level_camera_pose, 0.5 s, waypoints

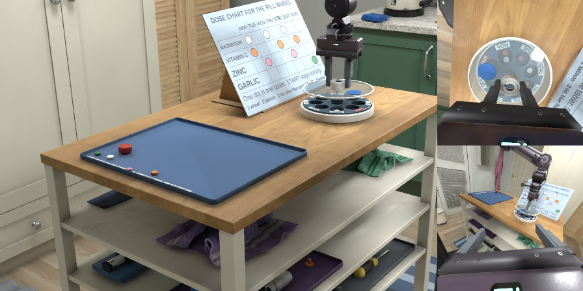R 692 380 1489, -96 23 16, 10 -28 96, 110. L 301 478 1698, 0 100 0, -88 0 48, 41. Base. Camera 564, -1 36 93, 100 4 0
R673595622404523516510472596110 L575619675500600500412500548041 B500500500

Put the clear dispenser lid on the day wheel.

L575628675500600500412500548033
